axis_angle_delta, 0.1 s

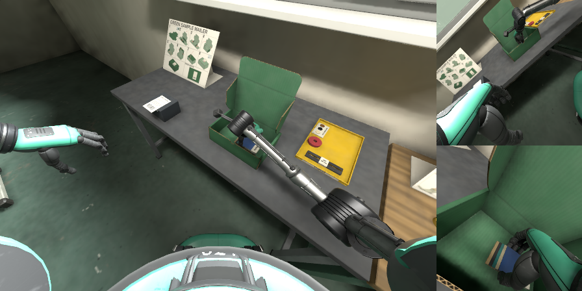R 528 -118 805, 0 0 -100, 80 -61 0, 51, tips 15 14 124, 20 80 125, 4 81 125, -13 80 121, -28 78 109. L 335 364 956, -1 0 -100, -71 70 1, 66, tips 15 -6 124, 21 -88 125, 4 -88 125, -13 -89 121, -27 -91 109. Base. Head 0 47. Camera 125 0 1306, 60 0 -80, 0 -100 0

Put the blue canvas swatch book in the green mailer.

right position: -0.1 0.0 -0.1; rotation: 0.39 -0.92 0.07 0.1; gripper: 3.6; thumb: 0.0 1.8 -0.3; index: 0.0 -1.0 -0.1; middle: 0.0 -0.5 -0.1; ring: 0.1 -0.3 0.0; little: 0.0 0.0 0.0
left position: 0.0 0.0 0.0; gripper: 6.7; thumb: 0.0 0.0 0.0; index: 0.0 0.0 0.0; middle: 0.0 0.0 0.0; ring: 0.0 0.0 0.0
base: 0.0 0.0 0.0
head: 0.0 -0.1
